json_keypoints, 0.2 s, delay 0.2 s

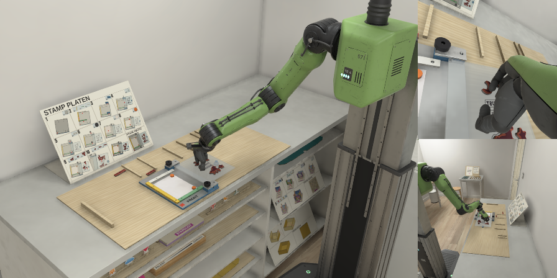R 323 -491 30, 0 3 -100, -40 -92 -2, 16, tips 18 25 106, 18 69 107, 6 43 74, -10 41 66. Base. Camera 1352 770 1067, -57 -66 -49, -77 64 2
{"arm": {"points": [323.0, -494.2, 150.1, 329.8, -474.4, 30.5, 315.3, -507.5, 29.7], "thumb": [17.5, 24.8, 106.4], "index": [17.5, 68.5, 106.7], "middle": [6.5, 43.4, 74.1], "ring": [-10.0, 40.5, 65.6]}, "base": [0.0, 0.0, 0.000]}

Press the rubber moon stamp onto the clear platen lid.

{"arm": {"points": [324.4, -489.5, 186.3, 329.0, -477.4, 66.2, 317.4, -503.9, 66.5], "thumb": [17.5, 29.8, 106.4], "index": [17.5, 64.6, 107.7], "middle": [6.5, 43.4, 74.2], "ring": [-10.2, 40.2, 65.1]}}
